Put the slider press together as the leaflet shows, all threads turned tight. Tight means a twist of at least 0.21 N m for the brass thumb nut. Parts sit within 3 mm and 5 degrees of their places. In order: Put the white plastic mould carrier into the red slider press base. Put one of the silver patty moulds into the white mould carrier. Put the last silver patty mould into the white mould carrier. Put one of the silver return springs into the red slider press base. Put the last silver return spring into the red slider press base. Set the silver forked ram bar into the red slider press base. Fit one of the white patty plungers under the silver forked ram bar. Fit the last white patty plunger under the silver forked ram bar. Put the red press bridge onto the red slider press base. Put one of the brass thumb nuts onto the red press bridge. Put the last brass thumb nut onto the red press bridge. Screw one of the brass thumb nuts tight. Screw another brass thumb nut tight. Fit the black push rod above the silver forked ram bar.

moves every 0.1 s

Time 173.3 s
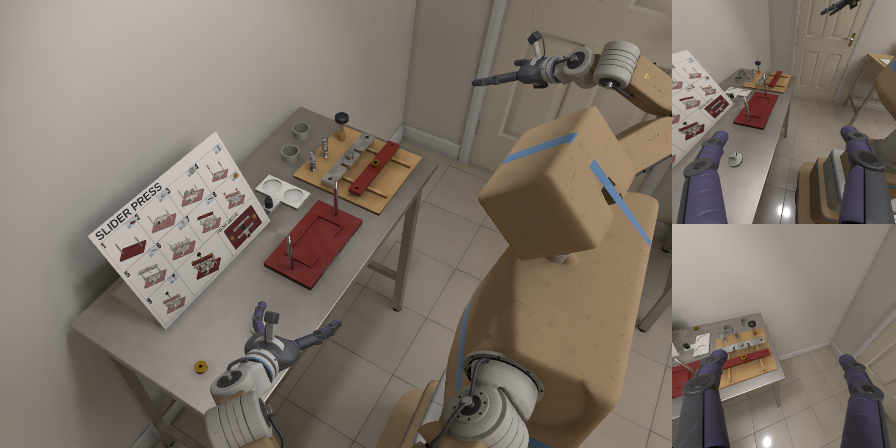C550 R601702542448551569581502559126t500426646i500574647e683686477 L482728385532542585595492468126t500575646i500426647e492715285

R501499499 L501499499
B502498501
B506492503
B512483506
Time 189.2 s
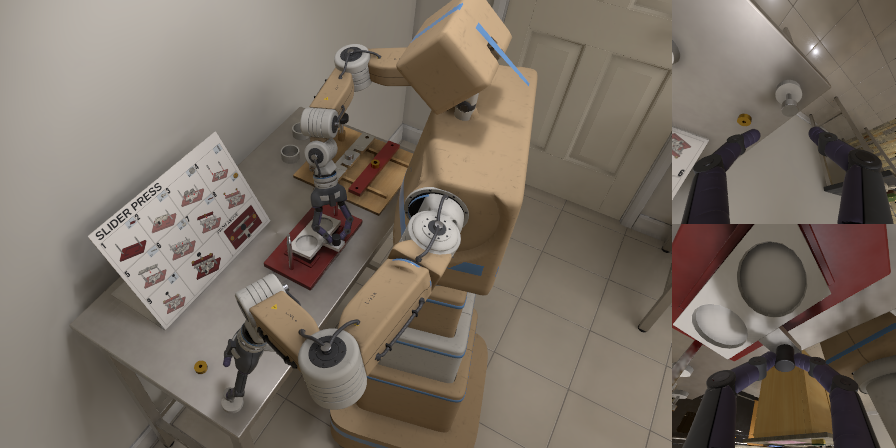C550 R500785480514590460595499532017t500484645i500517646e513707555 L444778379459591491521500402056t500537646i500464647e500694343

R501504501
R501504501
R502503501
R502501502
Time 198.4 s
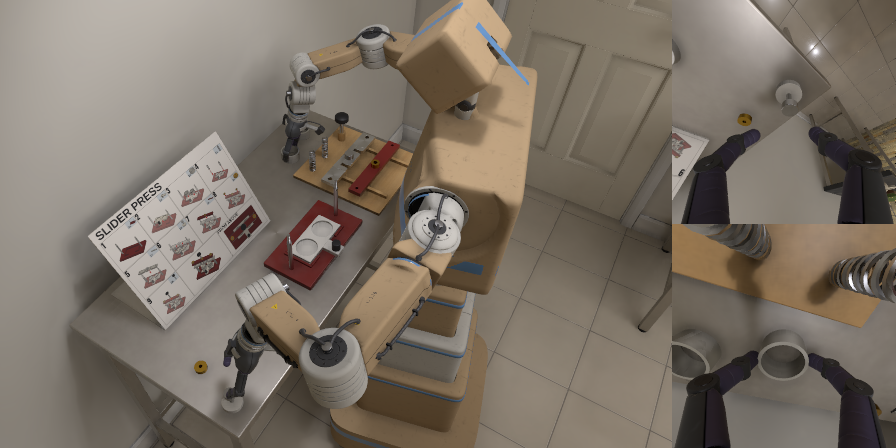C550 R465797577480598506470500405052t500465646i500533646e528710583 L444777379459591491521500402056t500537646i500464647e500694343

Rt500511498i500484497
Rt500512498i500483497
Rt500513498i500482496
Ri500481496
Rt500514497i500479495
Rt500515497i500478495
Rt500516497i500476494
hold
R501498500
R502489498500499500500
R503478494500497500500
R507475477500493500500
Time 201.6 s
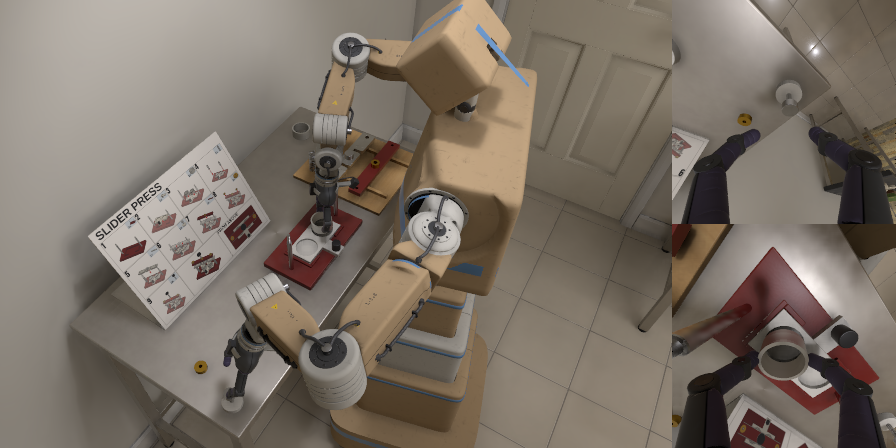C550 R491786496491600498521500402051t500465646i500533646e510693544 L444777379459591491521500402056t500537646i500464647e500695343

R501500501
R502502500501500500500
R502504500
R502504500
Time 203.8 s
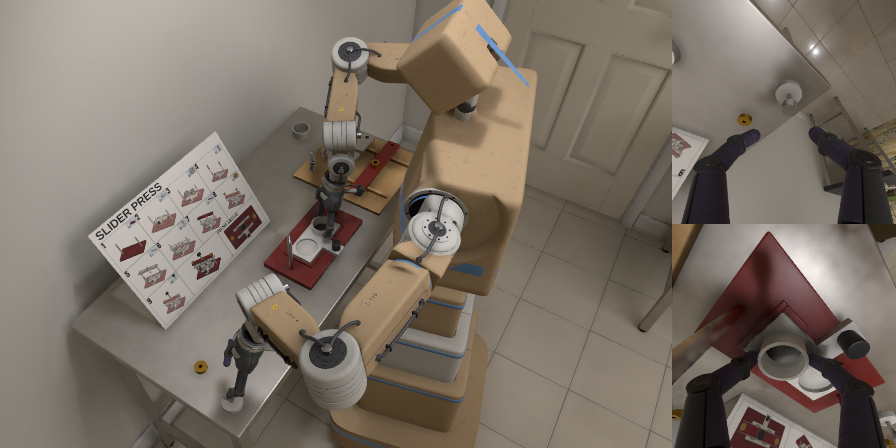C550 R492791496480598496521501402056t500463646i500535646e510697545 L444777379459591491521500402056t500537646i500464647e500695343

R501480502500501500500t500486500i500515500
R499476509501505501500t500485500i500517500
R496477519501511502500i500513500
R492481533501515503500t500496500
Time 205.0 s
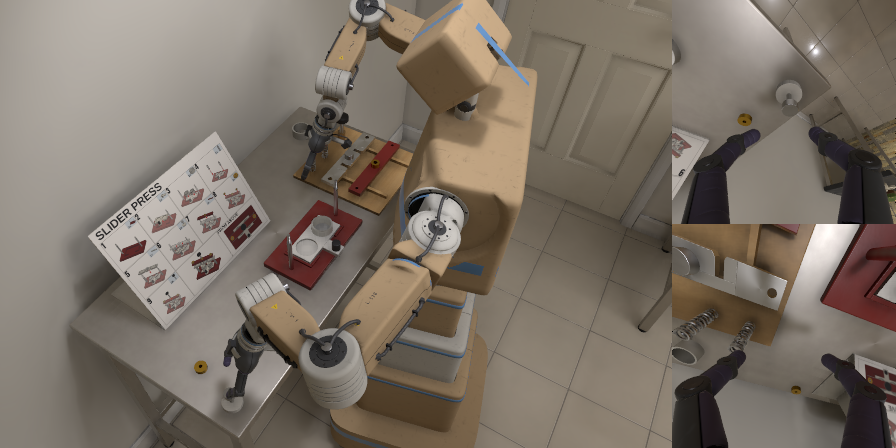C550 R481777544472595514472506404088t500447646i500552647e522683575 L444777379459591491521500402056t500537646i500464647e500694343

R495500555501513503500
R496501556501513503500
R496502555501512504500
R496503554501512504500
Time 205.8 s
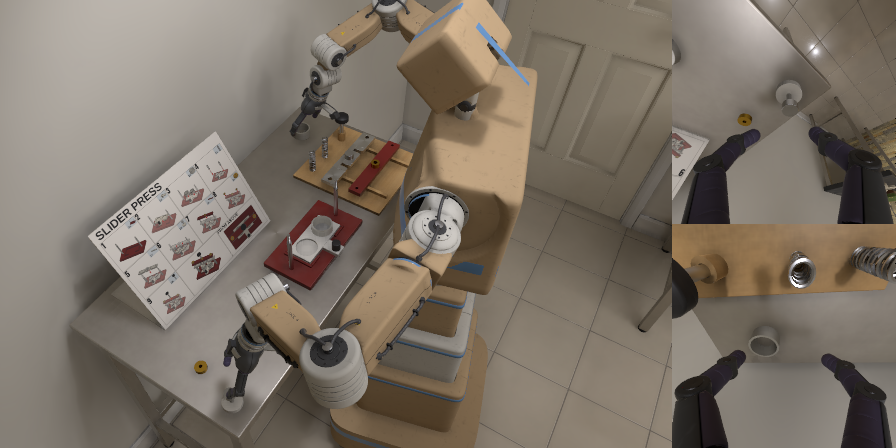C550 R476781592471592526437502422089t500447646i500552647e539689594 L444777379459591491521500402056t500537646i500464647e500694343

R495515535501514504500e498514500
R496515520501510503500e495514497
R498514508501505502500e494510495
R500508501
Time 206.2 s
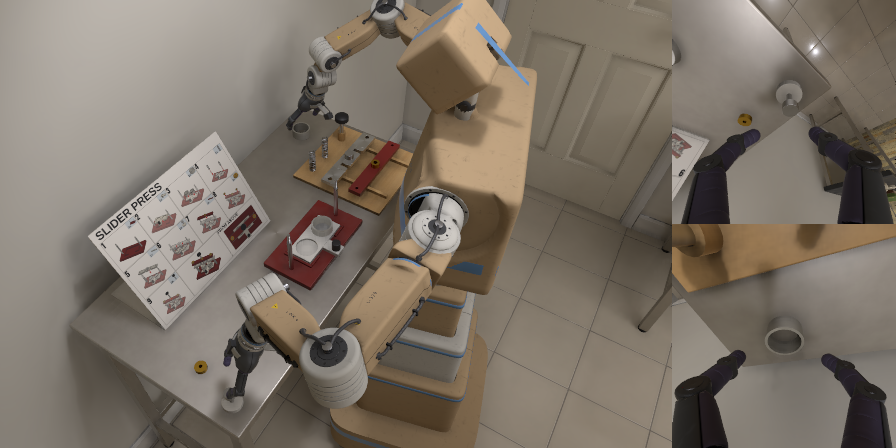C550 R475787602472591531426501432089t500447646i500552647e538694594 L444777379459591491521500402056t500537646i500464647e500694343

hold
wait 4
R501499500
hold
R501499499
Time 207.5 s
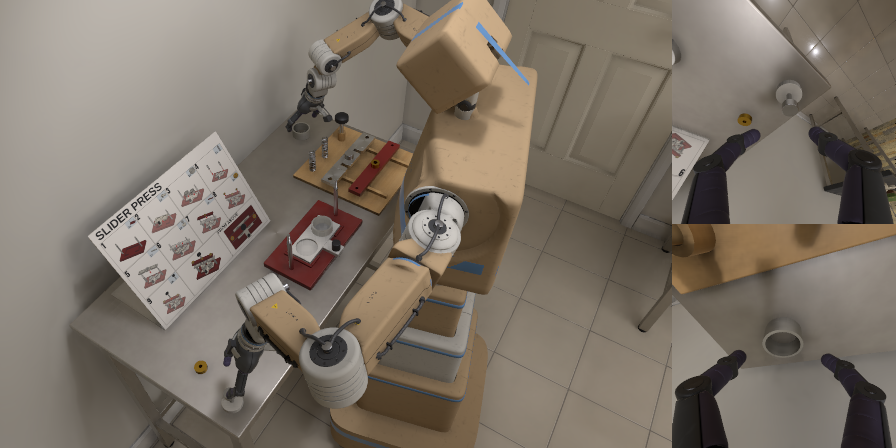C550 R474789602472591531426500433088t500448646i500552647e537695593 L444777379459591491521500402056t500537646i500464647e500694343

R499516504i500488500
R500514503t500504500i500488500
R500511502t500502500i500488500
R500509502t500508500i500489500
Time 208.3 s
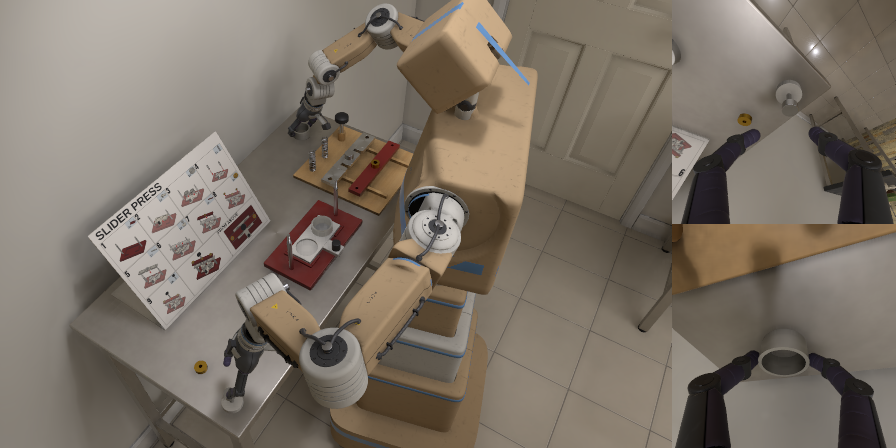C550 R473798604472591531426500433053t500465646i500534647e535700592 L444777379459591491521500402056t500537646i500464647e500694343

Rt500513497i500475493
Rt500516496i500475493
hold
hold
hold
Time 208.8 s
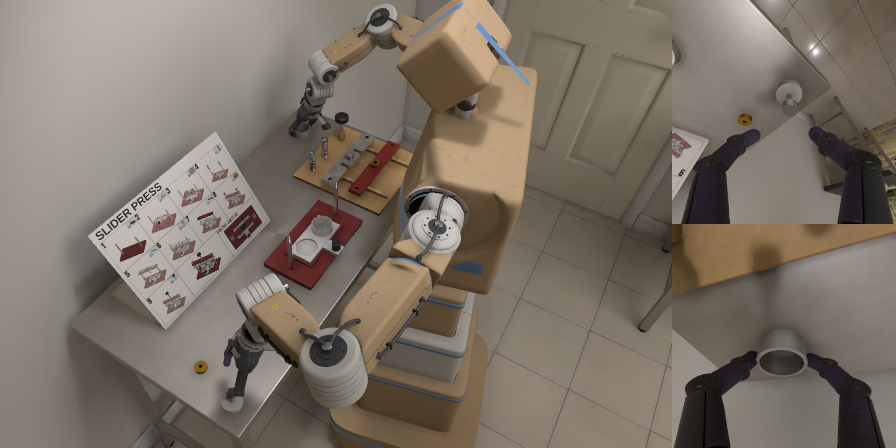C550 R473798604472591531426500433051t500463646i500531646e535700592 L444777379459591491521500402056t500537646i500464647e500694343

R501490500500499500500
R500482497500496500500
R498479488500491499500
R496481477500485498500
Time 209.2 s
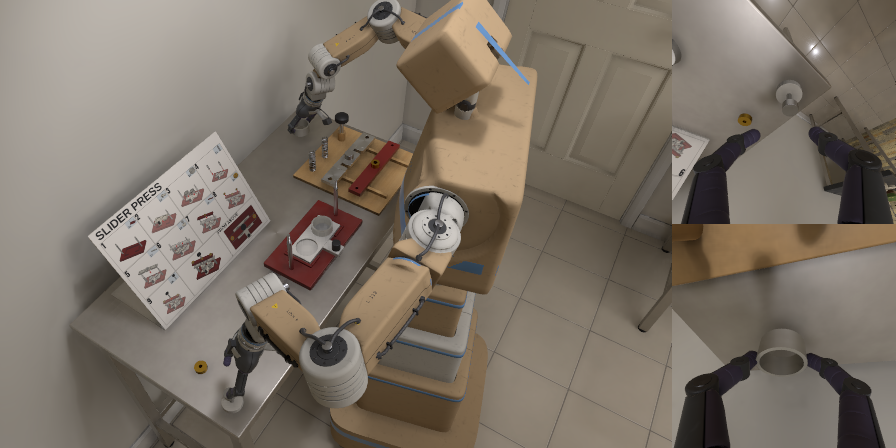C550 R472791600470591529433501426051t500463646i500531646e536697593 L444777379459591491521500402056t500537646i500464647e500694343

R494482465501482497500
R493483456501482497500e487485487
R494485451500483497500
R496486449500484497500
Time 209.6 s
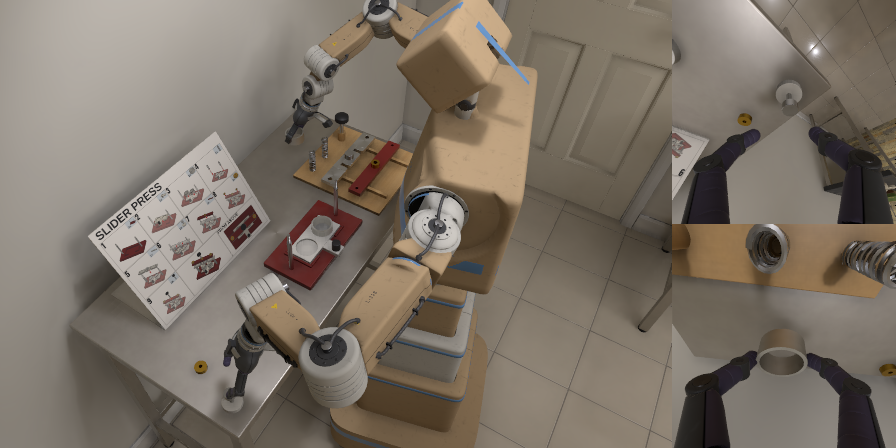C550 R469785580467592521455504411051t500463646i500531646e532691589 L444777379459591491521500402056t500537646i500464647e500694343

R498488448500484497500
R499489448500484498500
R501490447500484498500e482493477
R502490446500484497500e482490474
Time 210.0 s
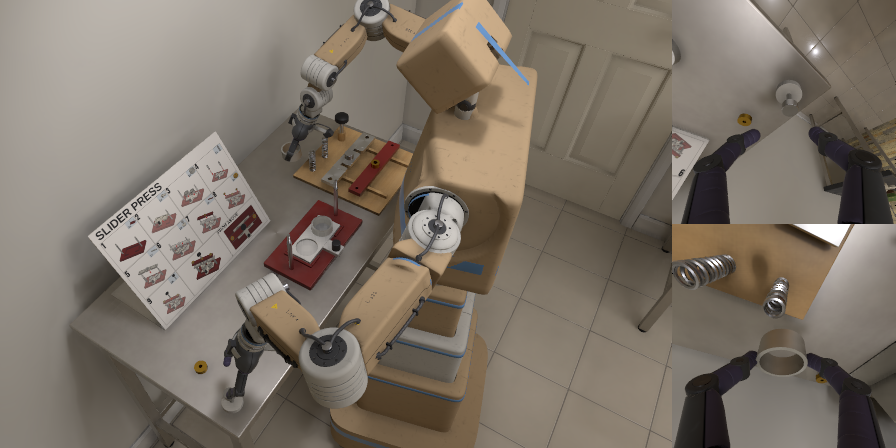C550 R468781557466593514478506403051t500463646i500531646e526688581 L444777379459591491521500402056t500537646i500464647e500694343

R504491447500485497500
R505492446499485498500
R506494448499485498500
R508495449499485498500
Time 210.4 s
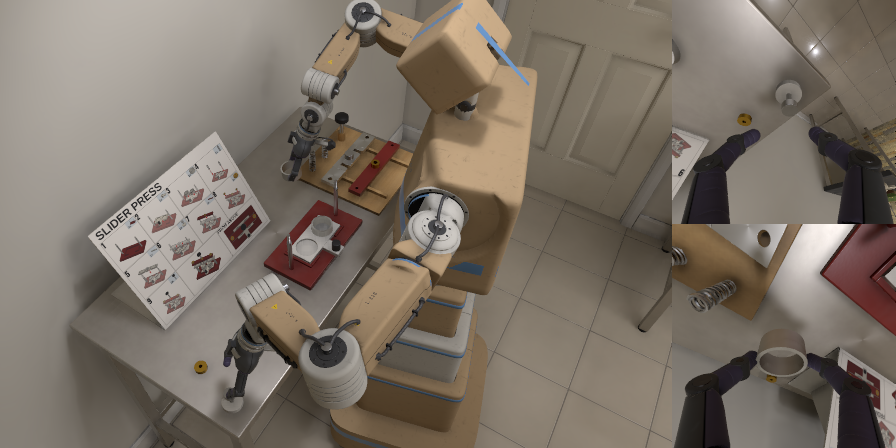C550 R469778534467594506500507400051t500463646i500531646e519685570 L444777379459591491521500402056t500537646i500464647e500694343

R509496448498484499500
R510496447498484499500e489498472
R511497448498484499500e489498468
R512499447499483499500
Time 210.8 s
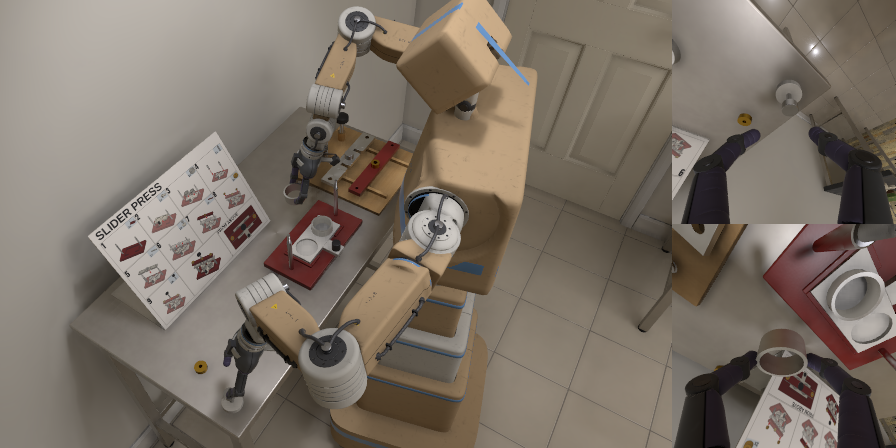C550 R473777511468595497524505403051t500463646i500531646e514684558 L444777379459591491521500402056t500537646i500464647e500694343

R513501450498483499500
R514503450498482499500
R513505454498482500500
R513507459498482500500
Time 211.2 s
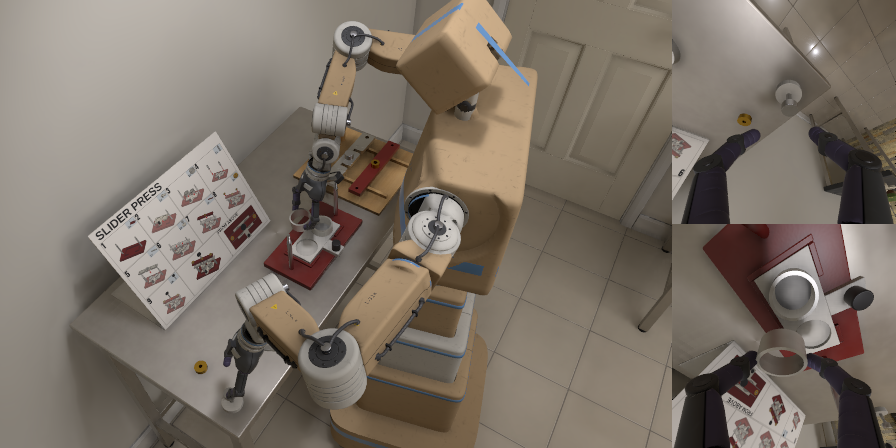C550 R478780489472595486549502413051t500463646i500531646e511687546 L444777379459591491521500402056t500537646i500464647e500694343

R511509468498482500500
R508511477499484500500
R505512488499488500500e499506491
R503512496499493500500e499507495
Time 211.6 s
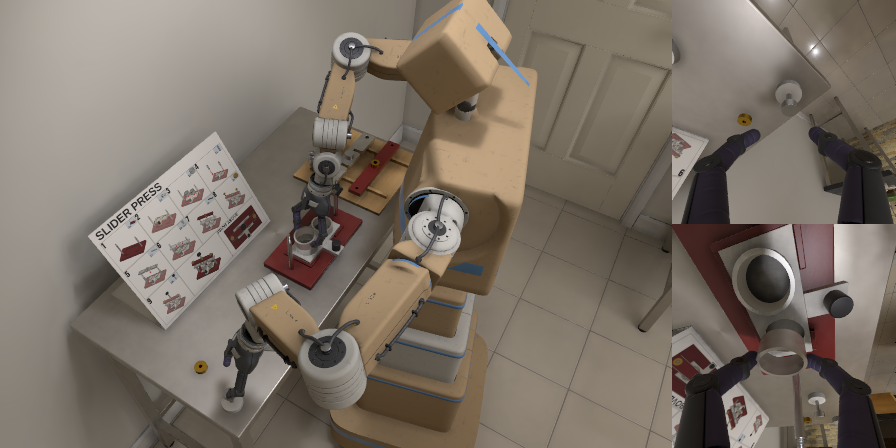C550 R481785480476595480566501425051t500463646i500531646e510690540 L444777379459591491521500402056t500537646i500464647e500694343

R502506500
hold
hold
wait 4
R502499502
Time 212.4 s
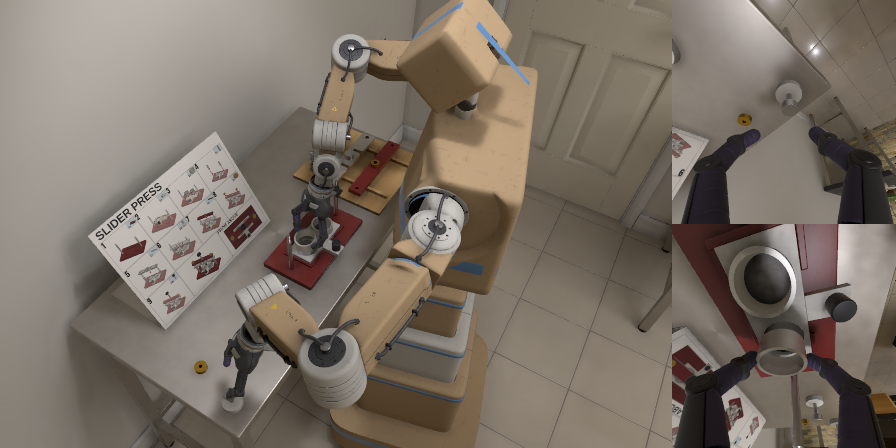C550 R481786480476595479567501426051t500463646i500531646e510692540 L444777379459591491521500402056t500537646i500464647e500694343

hold
hold
hold
R502500500
R502502499500500499500
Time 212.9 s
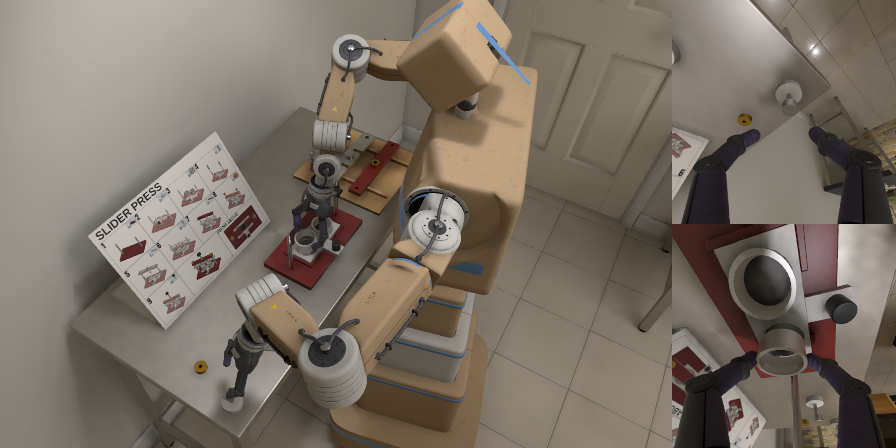C550 R481787480476595479567501426051t500463646i500531646e510692540 L444777379459591491521500402056t500537646i500464647e500694343

R502503499
R502504500
R502504501
R501503501
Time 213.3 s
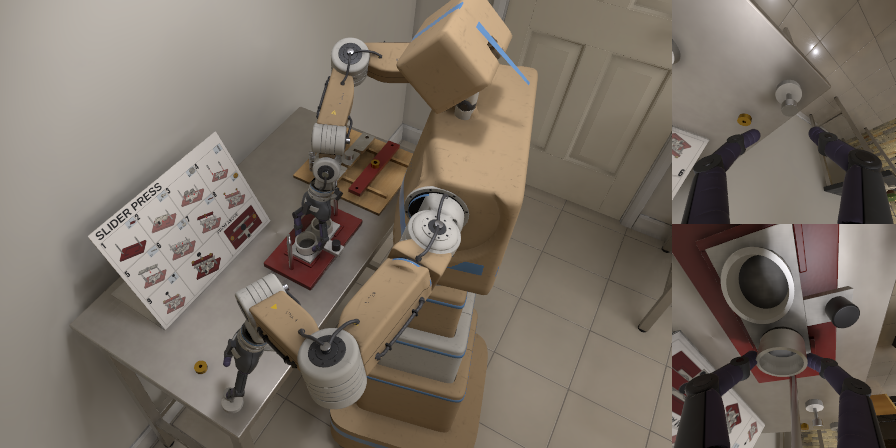C550 R482789480477595479567500426051t500463646i500531646e510693540 L444777379459591491521500402056t500537646i500464647e500694343

hold
R500499499
hold
R500499500499500502500
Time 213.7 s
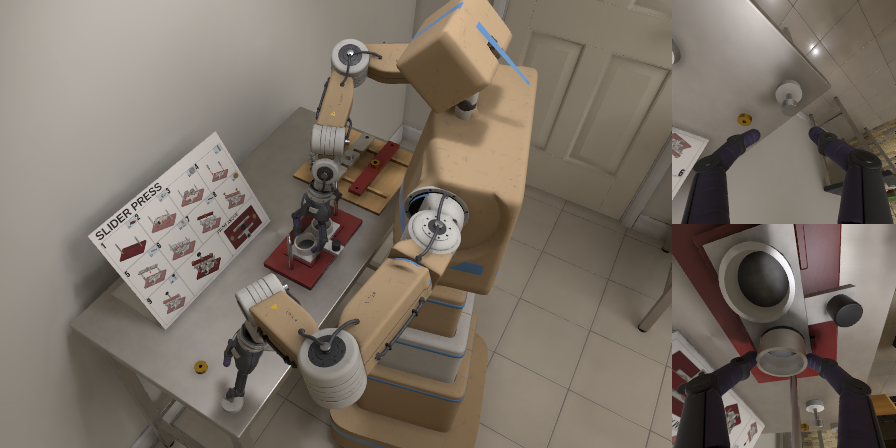C550 R481789480477595479567500426051t500463646i500531646e510694539 L444777379459591491521500402056t500537646i500464647e500694343

R502500501497500504500
R503501502495500505500
R503502503495500505500
R503502503496500505500
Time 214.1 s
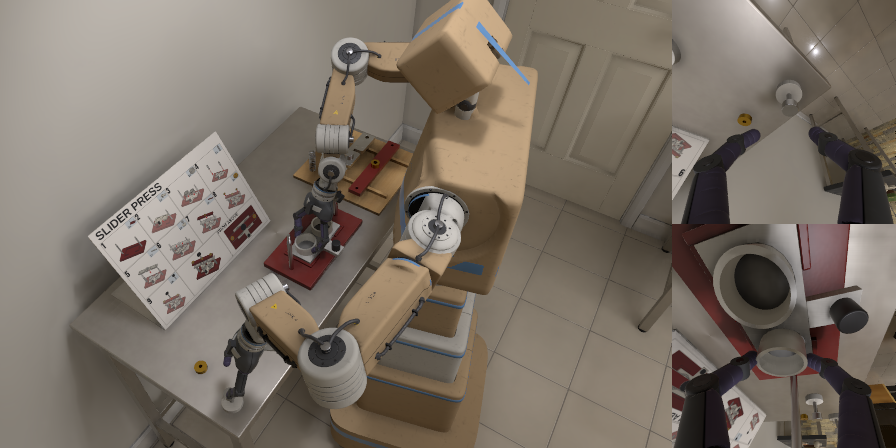C550 R481791480470592474567500426051t500463646i500531646e510696544 L444777379459591491521500402056t500537646i500464647e500694343

R503502502497500503500
R502501501
R502500500
hold
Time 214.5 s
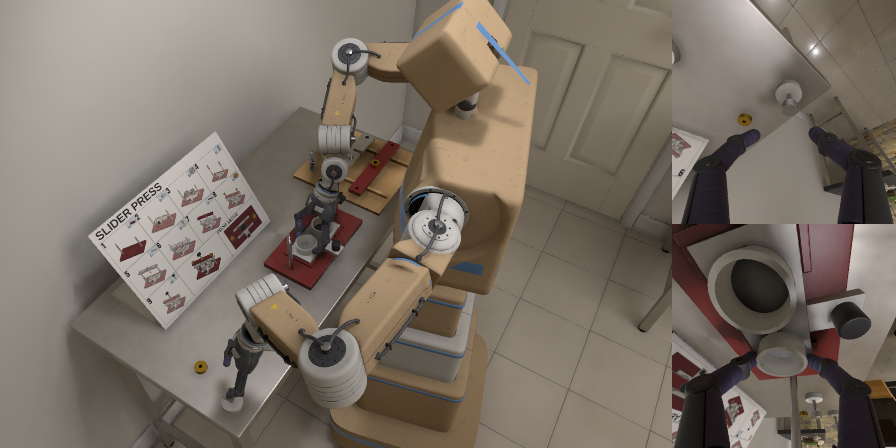C550 R482791480469591472567500426051t500463646i500531646e511697546 L444777379459591491521500402056t500537646i500464647e500694343

hold
Rt500516497i500477493
R501499501t500507499i500489498
R501500501t500499500i500500501
R501499501t500498500i500502500
R501497501t500496500i500504500
R502488502t500490500i500513499
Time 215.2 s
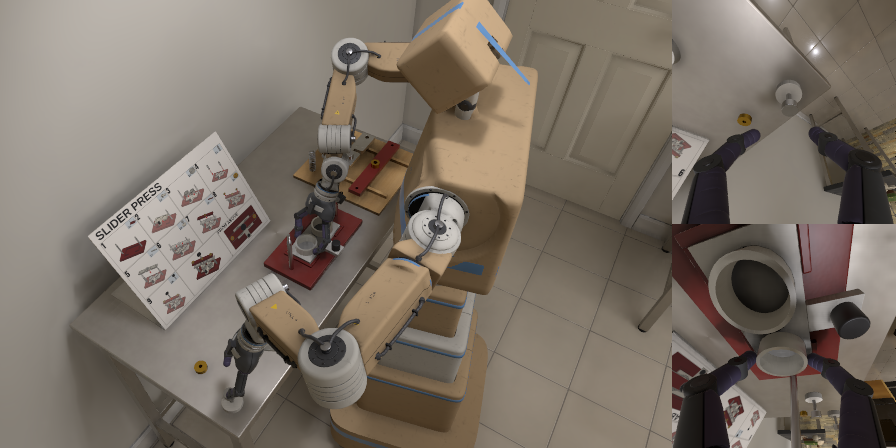C550 R482791480469591472567500426059t500460646i500535647e511697546 L444777379459591491521500402056t500537646i500464647e500694343

R504478505500501500500
R505472514500505500500t500497500i500508500
R505469524500510499500
R504471537500512499500e508476526
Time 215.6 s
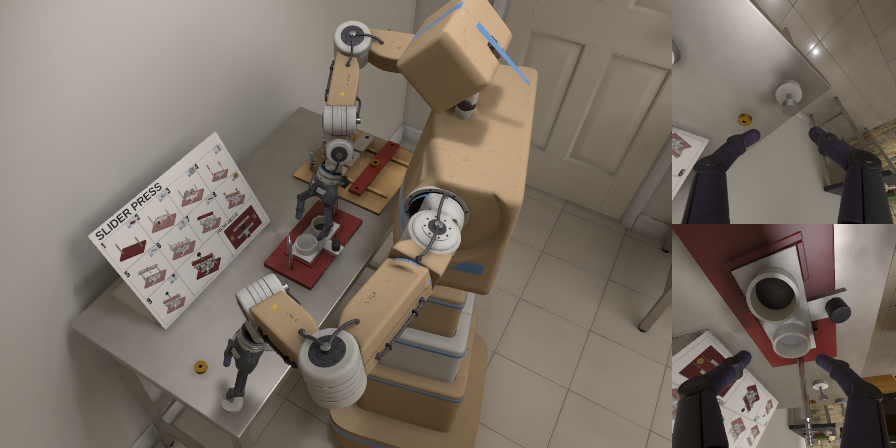C550 R483779488466591475559499419075t500454646i500545646e512689551 L444777379459591491521500402056t500537646i500464647e500694343

R504475548500512498500e513475536
R505480553500511498500
R506484555500510498500
R507487556500510499500
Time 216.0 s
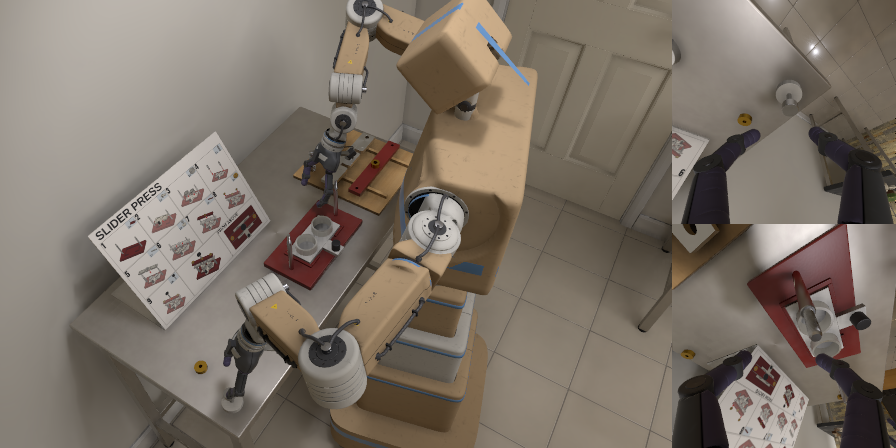C550 R485771511465591480546498411074t500454646i500545647e519681569 L444777379459591491521500402056t500537646i500464647e500694343

R507488555501509499500
R508489556501509499500e531492540
R510491555500509500500e534493537
R511492556500510500500
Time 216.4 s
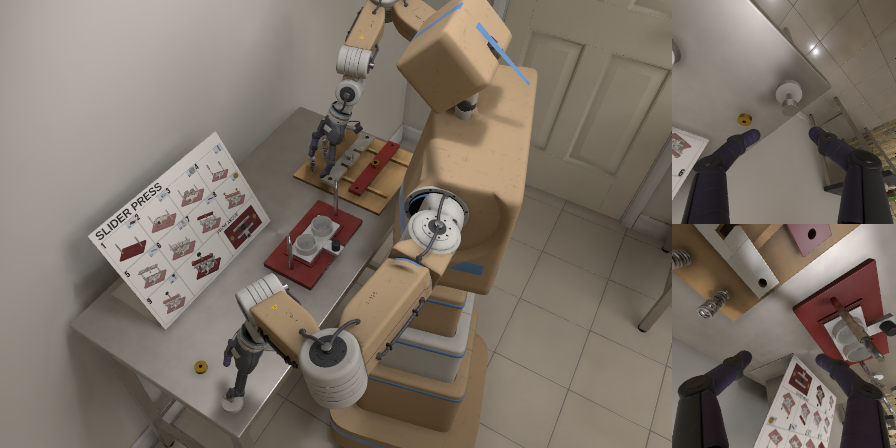C550 R488768531463591484535498406074t500454646i500545647e533678587 L444777379459591491521500402056t500537646i500464647e500694343

R511493556501510500500
R512494556501510501500
R514495554501509501500
R515497554501510501500
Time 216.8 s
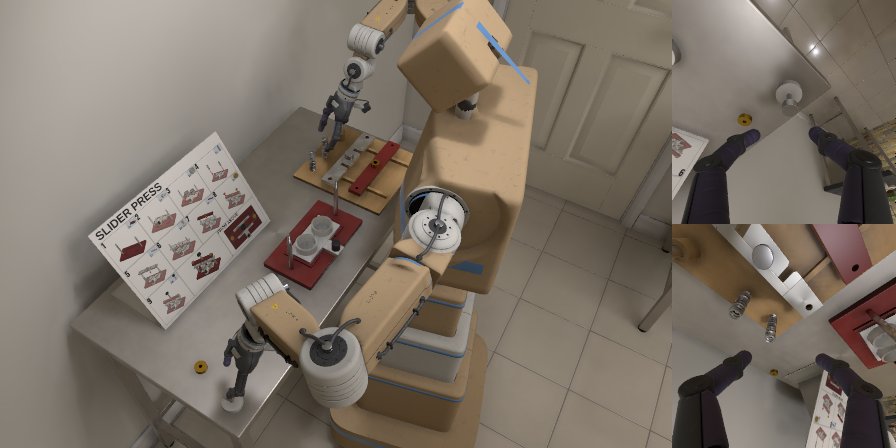C550 R493765558460591491519499402074t500454646i500545647e552680601 L444777379459591491521500402056t500537646i500464647e500694343

R515500553500511501500e544509519
R511508541500511501500
R506515526501510501500
R501518512501506500500
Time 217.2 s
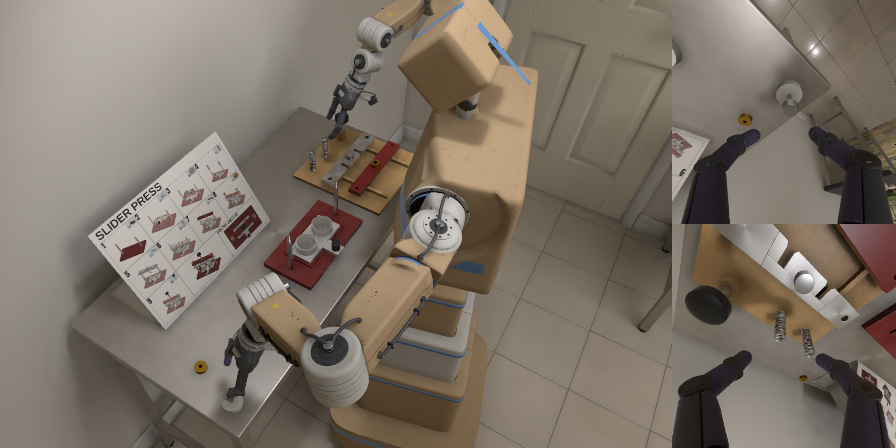C550 R497770574458591497505499400074t500454646i500545647e565684607 L444777379459591491521500402056t500537646i500464647e500694343

R499517504
R499509499
R501502499
hold
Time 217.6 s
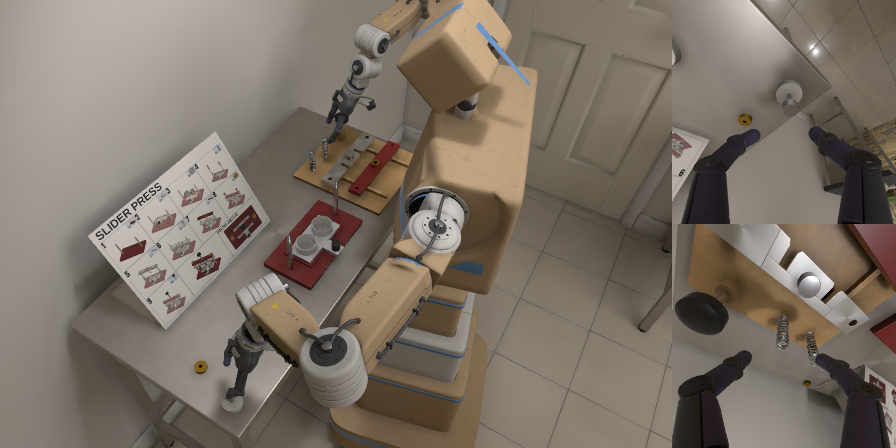C550 R496774574458591498504499400074t500454646i500545647e564687607 L444777379459591491521500402056t500537646i500464647e500694343

hold
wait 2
R500499500
R500499499
hold
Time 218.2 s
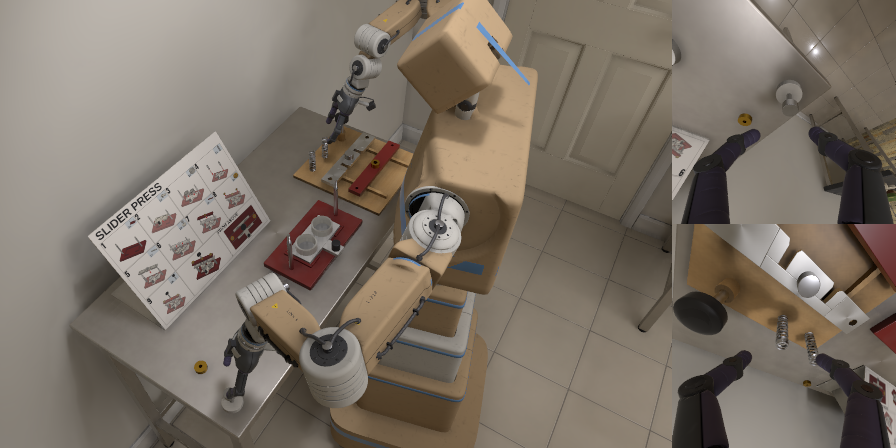C550 R496774574458591498504499400074t500454646i500545647e564687607 L444777379459591491521500402056t500537646i500464647e500694343

hold
hold
R500507501t500506500i500495500
R498516501e495513500
R497521501t500505500i500495500e495518500
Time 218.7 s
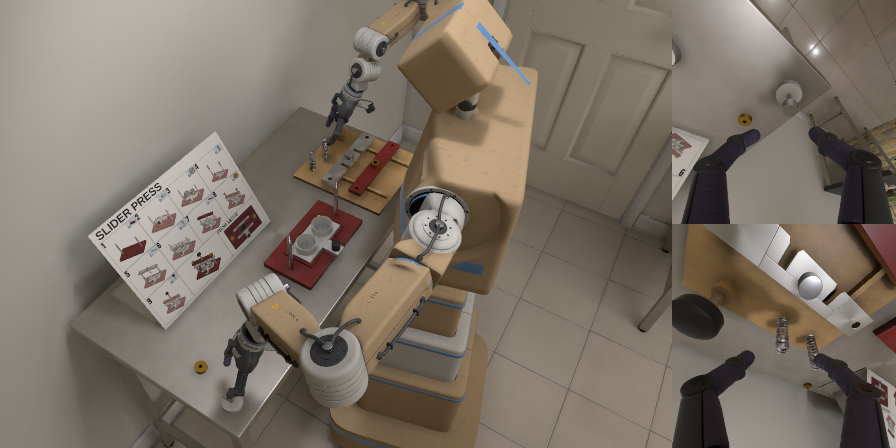C550 R495777574458591498504499400067t500459646i500542647e563689607 L444777379459591491521500402056t500537646i500464647e500694343

R497521502501501501500t500505500i500495500e492515499
R498518501t500505500i500495500e492509498
R499515500t500505500i500495500
R499513500t500505500i500495500
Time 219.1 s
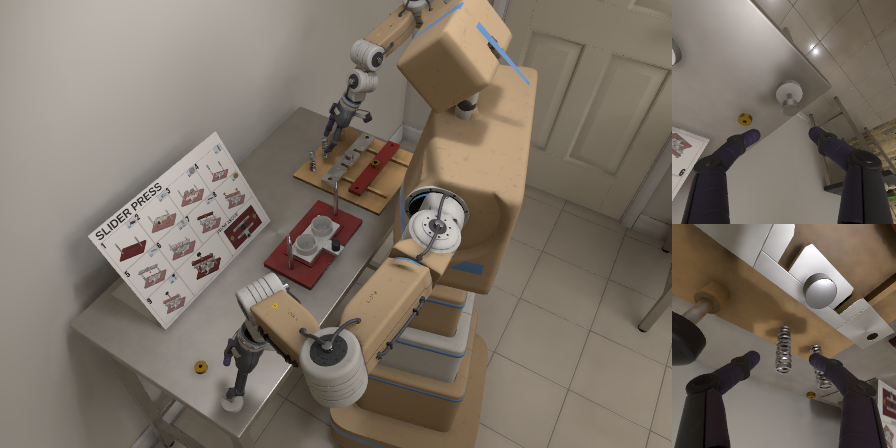C550 R494785574458591499503500400055t500465646i500536647e560694606 L444777379459591491521500402056t500537646i500464647e500694343

R499513500t500505500i500495500
R499513500t500505500i500495500
R499511500t500505500i500495500
R500506501t500505500i500495500
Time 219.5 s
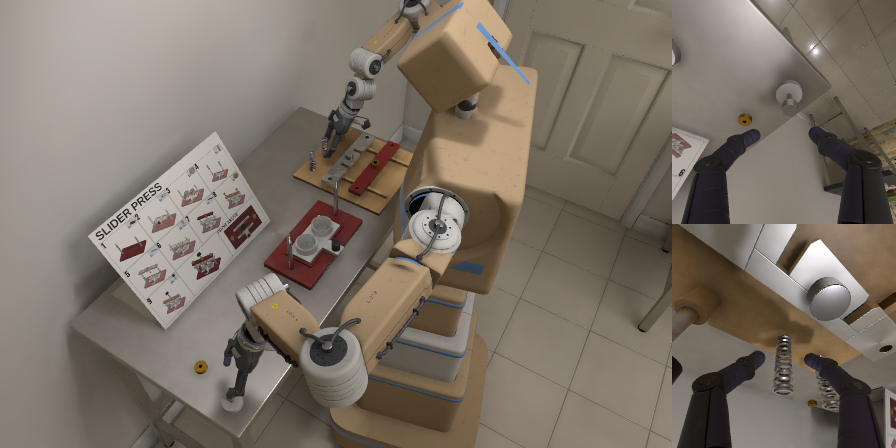C550 R493791574458591499503500400044t500471646i500531647e558697606 L444777379459591491521500402056t500537646i500464647e500694343

R501501500t500505500i500495500
Rt500505500i500495500
Rt500504500i500495500
Rt500504500i500495500
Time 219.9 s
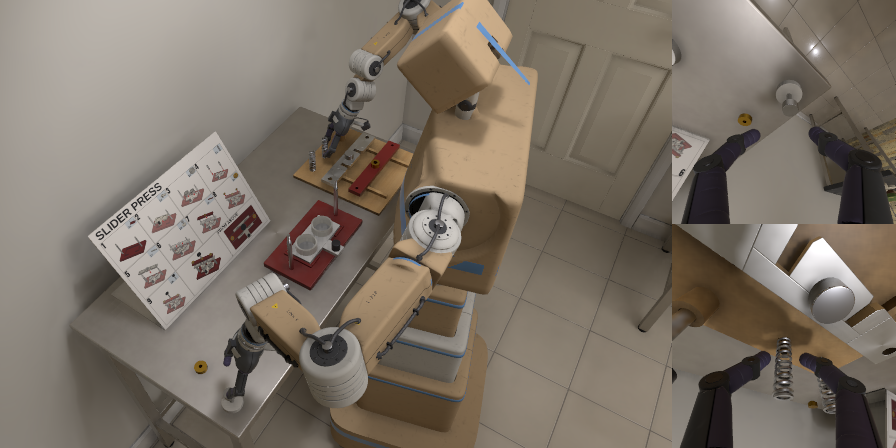C550 R493792574458591499503500400033t500476646i500526647e558697606 L444777379459591491521500402056t500537646i500464647e500694343

Rt500504500i500495500
Rt500504500i500495500
Rt500504500i500495500
Rt500504500i500495500
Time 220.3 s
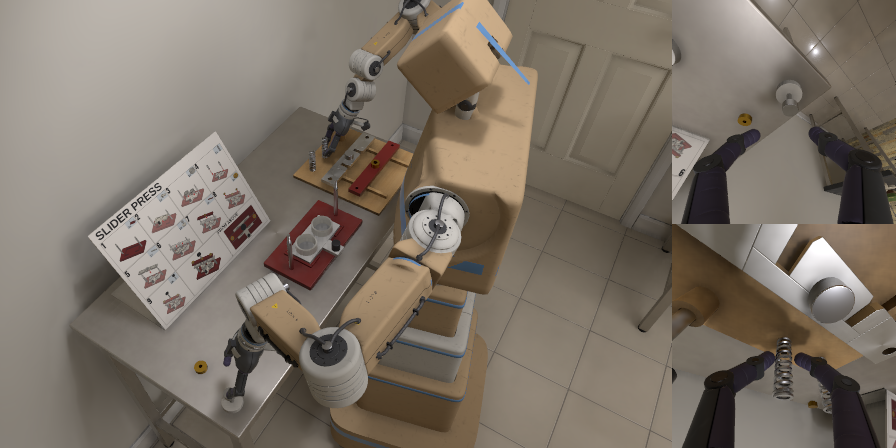C550 R493792574458591499503500400021t500482646i500519647e558697606 L444777379459591491521500402056t500537646i500464647e500694343

Rt500504500i500495500
Rt500499500i500499500
Rt500503499i500495498
Rt500507497i500490496
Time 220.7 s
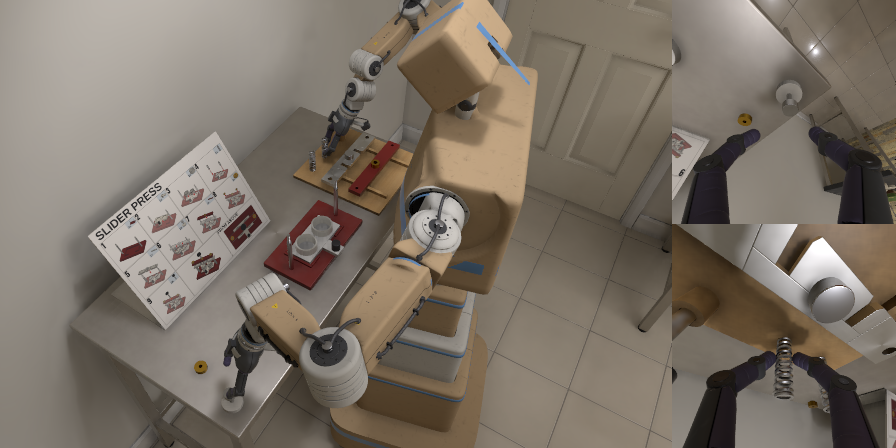C550 R493792574457591499503500400018t500483646i500517647e558697606 L444777379459591491521500402056t500537646i500464647e500694343

Rt500509496i500488495
hold
Rt500508497i500488495
R501497500i500488496
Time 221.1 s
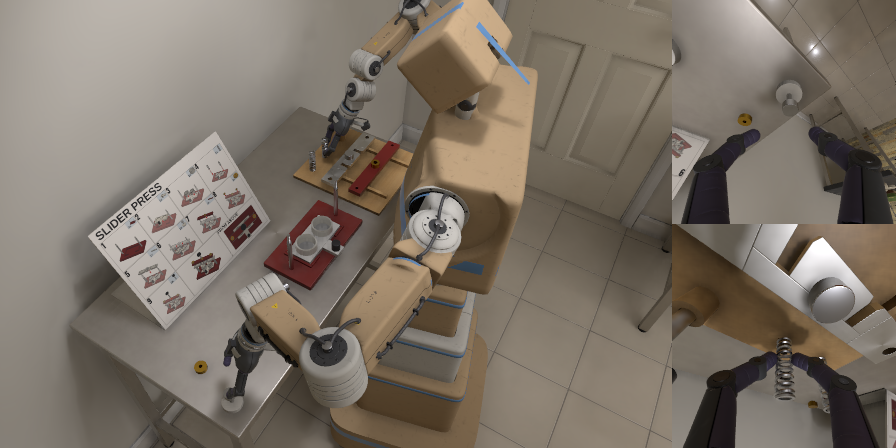C550 R493792574458591499503500400015t500485645i500516646e558697605 L444777379459591491521500402056t500537646i500464647e500694343

R501489500
R501480499500499500500
R501475494500496500500
R501472487500493500500
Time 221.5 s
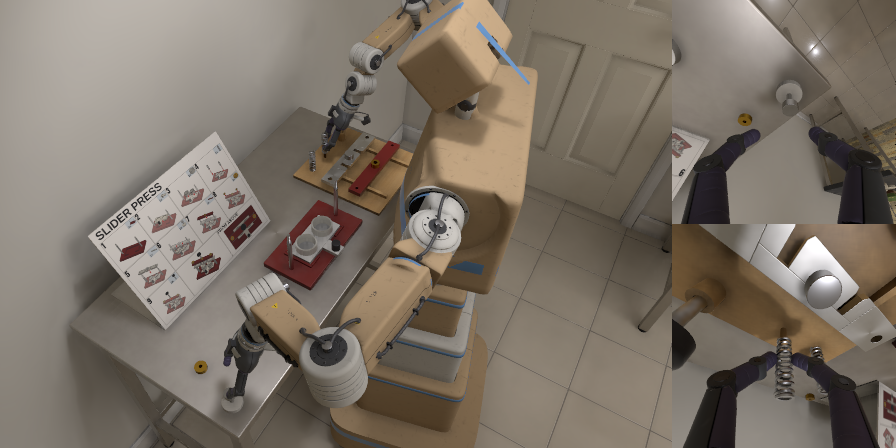C550 R493787574457590498504500400015t500484645i500516646e560694606 L444777379459591491521500402056t500537646i500464647e500694343

R500472474500490499500
R499474461500488499500e478482490
R497475454500488499500e470481485
R496478452500489499500e466483481
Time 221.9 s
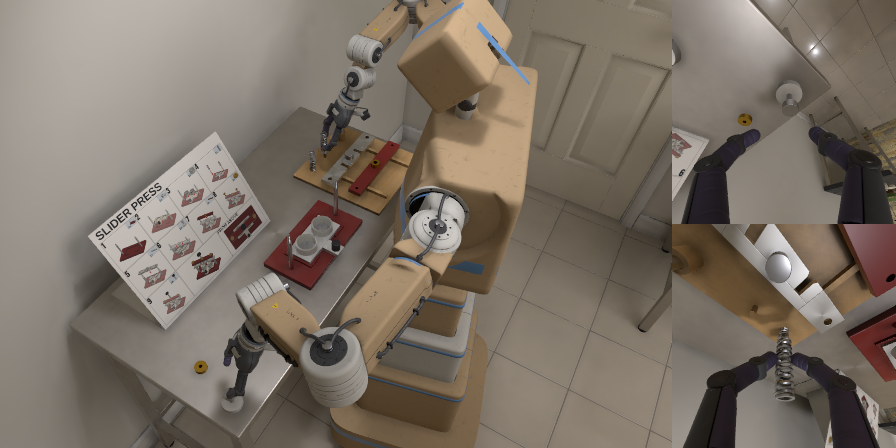C550 R492776561459591492519500402015t500484645i500516646e552687603 L444777379459591491521500402056t500537646i500464647e500694343

R495479450499490499500e464481476
R494480450499490499500e465482473
R494482452499491499500
R492481450499491499500
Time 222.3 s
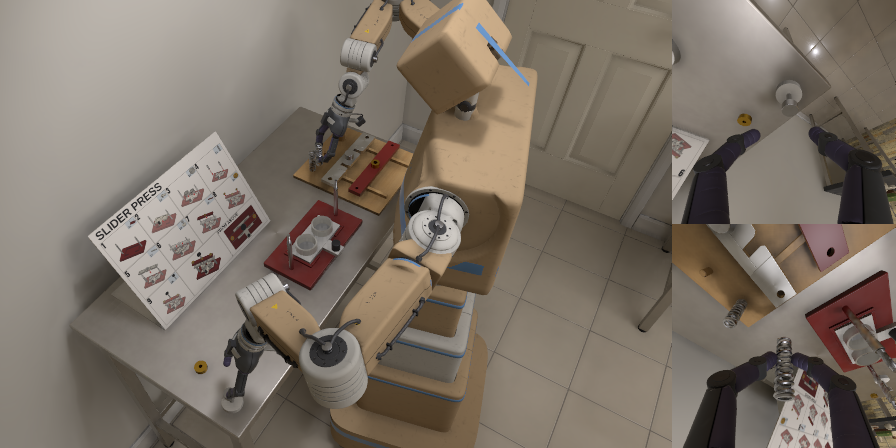C550 R489766537462591485535499406015t500484645i500516646e537680591 L444777379459591491521500402056t500537646i500464647e500694343

R491482451500491500500
R491482451499490500500
R491483452499491500500e478487466
R490484453499491500500e480488464
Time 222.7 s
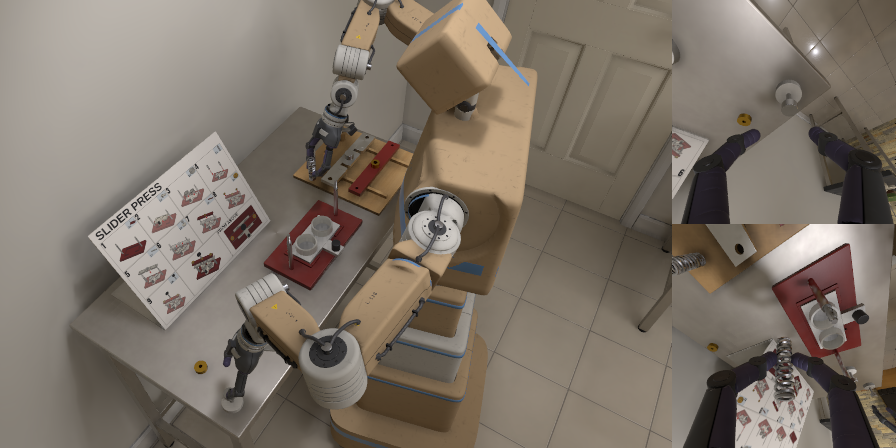C550 R485759515465591480548499412015t500484645i500516646e526674576 L444777379459591491521500402056t500537646i500464647e500694343

R490485452500491500500
R489485451499491501500
R489485452499490501500
R488486453499490501500
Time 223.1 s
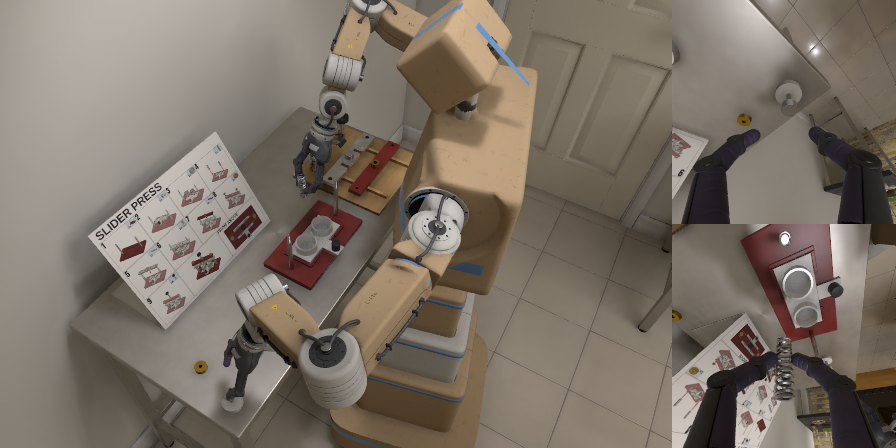C550 R479753494468591475560499420015t500484645i500516646e518671560 L444777379459591491521500402056t500537646i500464647e500694343

R488487451499490501500
R488489452499489501500e493497457
R488493455499487501500
R490498462499487501500
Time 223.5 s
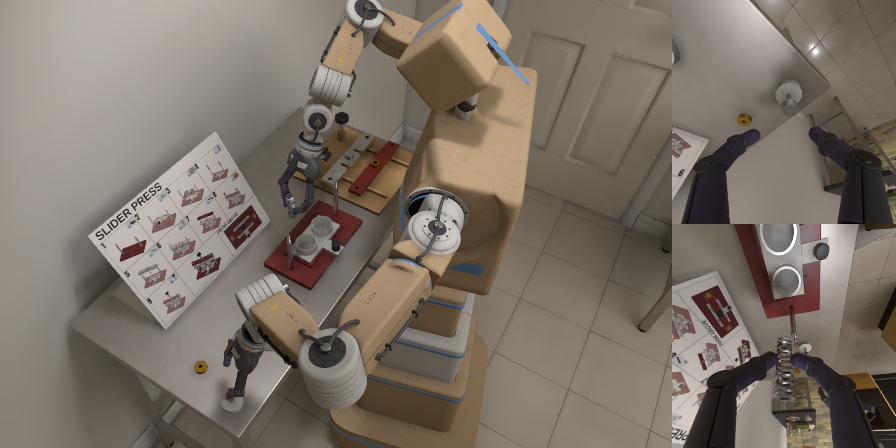C550 R473749473473591469572498431015t500484645i500516646e515670542 L444777378459591491521500402056t500537646i500464647e500694343

R494505477499490501500
R498510492500495501500
R501507499500498501500
hold
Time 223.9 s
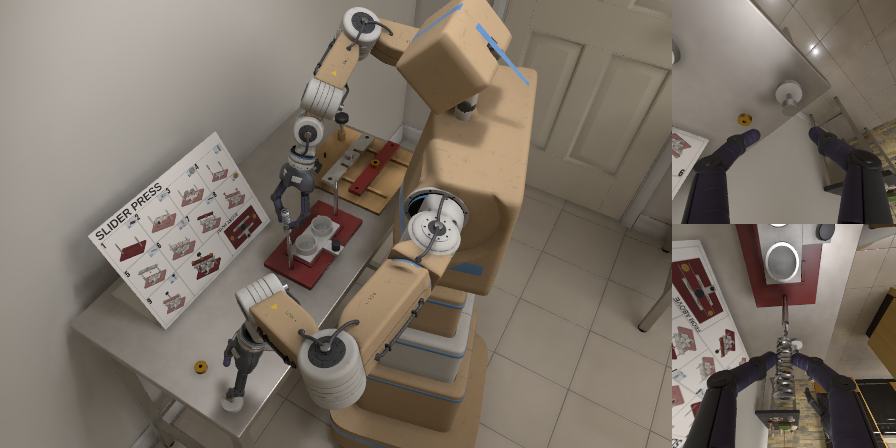C550 R471753466476591467579499438015t500485645i500516646e514673536 L444777379459591491521500402056t500537646i500464647e500694343

hold
hold
hold
R502499502
R502499503
